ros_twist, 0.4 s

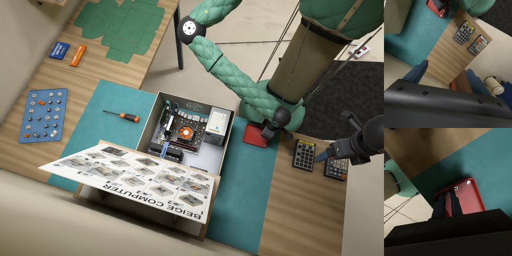R 583 54 23, 0 0 -100, 100 8 0, 14. L 694 254 402, 0 0 -100, -69 72 0, 93. Base. Camera 1111 17 1138, -28 -23 -93, -61 80 -1

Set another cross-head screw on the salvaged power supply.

right_twist: {linear: {x: 0.001, y: 0.001, z: 0.000}, angular: {x: 0.00, y: 0.00, z: 0.02}}
right_gripper: {position: 0.000}
left_twist: {linear: {x: 0.001, y: 0.000, z: -0.001}, angular: {x: 0.00, y: 0.00, z: 0.00}}
left_gripper: {position: 0.093}
cmd_vel: {linear: {x: 0.000, y: 0.000}, angular: {z: 0.000}}
